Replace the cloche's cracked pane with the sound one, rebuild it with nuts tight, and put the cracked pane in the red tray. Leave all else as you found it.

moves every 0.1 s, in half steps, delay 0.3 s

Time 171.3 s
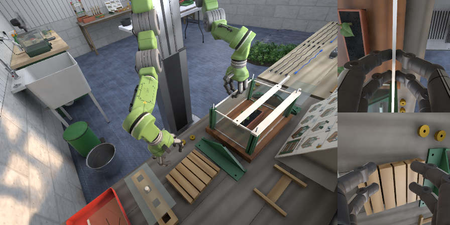C543 R477637342523596517574471561049t518467647i518532647m482532646r482468647e465567408 L557625410501600499439501579000t518507646i518493646m482493646r482507645e547561487

Lt500501500i500499500m500499500r500501500
Lt500501500i500499500m500499500r500501500
Lt500502500i500499500m500499500r500502500
Lt500505500i500494500m500495500r500505500
Lt500506500i500494500m500494500r500506500
Lt500504500r500504500
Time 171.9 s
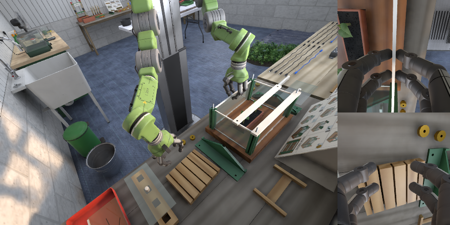C543 R477637342523596518574471561049t518467647i518532647m482532646r482468647e465567408 L557626410501600499439501579003t518510646i518491647m482491646r482510646e547561487

Li500498500
hold
hold
L500486503
L500474503t500503500i500497500m500497500r500503500
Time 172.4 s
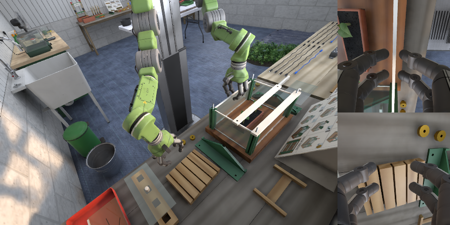C543 R477637342523596517574471561049t518467647i518532647m482532646r482468647e465567408 L558626410501600499439501579014t518515646i518485647m482485646r482515646e547561487

L500458503500502500500t500509500i500491500m500491500r500509500
L500452503500508500500t500511500i500488500m500489500r500512500
L505460497500528500500m500491500
L512476489500552500500t500504500i500495500
Re501498498 L516486482502572501500e507508472
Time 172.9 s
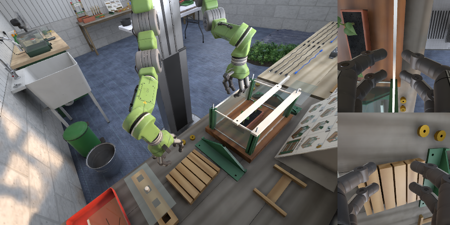C543 R477637342523596518574471561049t518467647i518532647m482532646r482468647e465567408 L558619410501600498441502581029t518523646i518478647m482478646r482522646e547559487

L519490479503586500500
L520492478500592500500
L520492478500594500500
L519492479500592500500
L517490478500592500500
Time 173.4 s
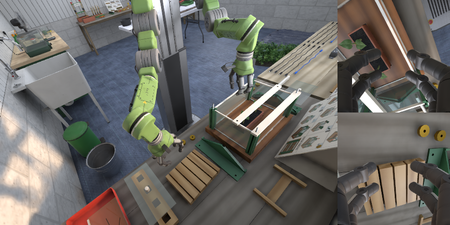C543 R477637342523596517574471561049t518467647i518532647m482532646r482468647e465567408 L561615405500600499501501600037t518527646i518473647m482473646r482527646e548560481

L517490478500594500500
L520490478498594499500
L520492478498594499500
L519494479500592500500
L519494479500592500500
